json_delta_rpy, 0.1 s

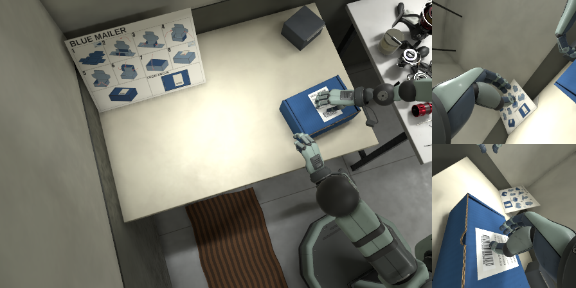R 614 11 102, 21 26 -94, 59 73 34, 31, tips 17 20 104, 18 63 105, 3 64 105, -11 64 102. L 545 184 184, 82 7 -56, -57 10 -82, 14, tips 13 -26 105, 20 -52 105, 6 -53 105, -8 -34 55. Base. Camera 374 570 1291, 25 -13 -96, -49 -87 -1

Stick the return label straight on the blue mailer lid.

{"right": {"position": {"x": 0.1, "y": -4.4, "z": 5.6}, "grip": 0.46, "thumb": {"thumb_x": -1.1, "thumb_y": -0.9, "thumb_z": 0.8}}, "left": {"position": {"x": 0.3, "y": 0.1, "z": -0.2}}}
